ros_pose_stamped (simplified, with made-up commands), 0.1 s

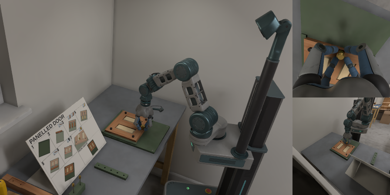R 460 -54 854, 0 0 -100, 70 71 0, 32, tips 0 -26 157, 26 0 158, 0 26 157, -26 0 158. Base. Camera 418 1279 1850, 3 -86 -51, -99 -9 10
pose: {position: {x: 0.4600, y: -0.0540, z: 0.8541}, orientation: {x: 0.381, y: 0.925, z: 0.000, w: 0.000}}
gripper: {position: 0.0324}
thumb: {thumb_x: 0.0000, thumb_y: -0.0256, thumb_z: 0.1574}
index: {index_x: 0.0256, index_y: 0.0000, index_z: 0.1576}
middle: {middle_x: 0.0000, middle_y: 0.0258, middle_z: 0.1572}
ring: {ring_x: -0.0255, ring_y: 0.0000, ring_z: 0.1575}
base: {forward: 0.0000, left: 0.0000, turn_left: 0.000}

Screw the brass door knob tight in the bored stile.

pose: {position: {x: 0.4605, y: -0.0546, z: 0.8541}, orientation: {x: 0.146, y: 0.989, z: 0.000, w: 0.000}}
gripper: {position: 0.0322}
thumb: {thumb_x: 0.0000, thumb_y: -0.0250, thumb_z: 0.1567}
index: {index_x: 0.0251, index_y: 0.0000, index_z: 0.1575}
middle: {middle_x: 0.0000, middle_y: 0.0259, middle_z: 0.1572}
ring: {ring_x: -0.0256, ring_y: 0.0000, ring_z: 0.1575}
